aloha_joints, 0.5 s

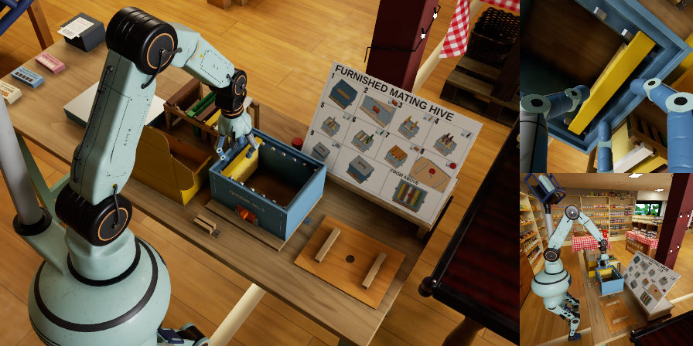R joints -2 22 116 -9 34 -89, 431 -7 159, 3 -8 -100, -15 98 -9, 58, tips 0 -30 147, 37 18 148, -35 18 148. Torso joints 291. Base. Camera -295 -681 1284, 48 40 -78, 64 -77 0
[-0.035, 0.378, 2.025, -0.160, 0.596, -1.558, 0.41, 0.000, -0.030, 0.147, 0.037, 0.018, 0.148, -0.035, 0.018, 0.148, 0.291, 0.000, 0.000, 0.000]

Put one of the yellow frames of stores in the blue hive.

[-0.044, 0.346, 2.036, -0.157, 0.591, -1.559, 0.29, 0.000, -0.024, 0.147, 0.025, 0.015, 0.147, -0.026, 0.016, 0.147, 0.291, 0.000, 0.000, 0.000]
